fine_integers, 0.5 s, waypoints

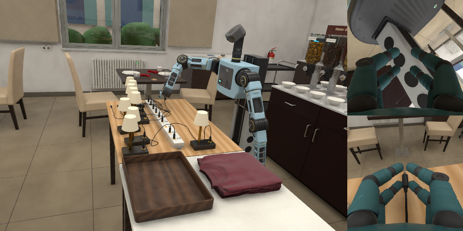R 432 -442 865, -14 -92 -36, -99 15 1, 3, tips 19 -10 131, 19 10 131, -19 13 132, -19 -12 132. L -26 224 473, -10 -77 -63, 66 -53 53, 17, tips 19 17 131, 19 -17 131, -19 -16 131, -19 17 131. Base. Camera 966 1540 1465, -29 -89 -36, -96 28 7
43241,-44247,86516,13475,-15592,9144,332,1864,-992,13074,1857,960,13105,-1857,1288,13209,-1857,-1190,13206,-2591,22353,47283,21729,7723,-4958,1722,1856,1682,13122,1857,-1661,13112,-1857,-1645,13104,-1857,1672,13108,0,0,0

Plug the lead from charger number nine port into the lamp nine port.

45067,-43321,92320,14041,-19105,6417,359,1865,-920,13044,1857,981,13108,-1857,171,12808,-1857,-190,12806,-2571,22324,47291,21738,7726,-4954,1763,1856,1638,13068,1857,-1719,13058,-1857,-1676,13113,-1857,1653,13109,28,42,-5
